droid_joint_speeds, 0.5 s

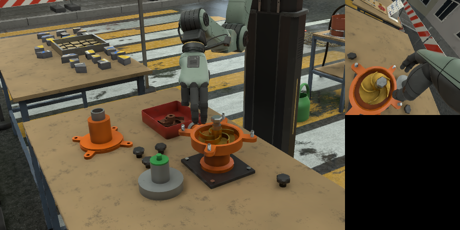R joints -13 25 93 13 -83 -19, 679 207 987, 0 0 -100, 82 57 0, 73, tips 19 10 149, 31 102 150, 8 103 150, -13 48 79. Torso joints 734. Base. Camera 1483 853 1440, -66 -62 -41, -67 74 -5

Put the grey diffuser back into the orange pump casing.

[0.09, 0.31, -0.74, -0.28, 0.48, 0.41, 0.36, 0.000, 0.000, 0.000, 0.000, 0.000, 0.000, 0.000, 0.000, 0.000, 0.000, 0.000, 0.000, 0.000, 0.000, 0.000, 0.000]
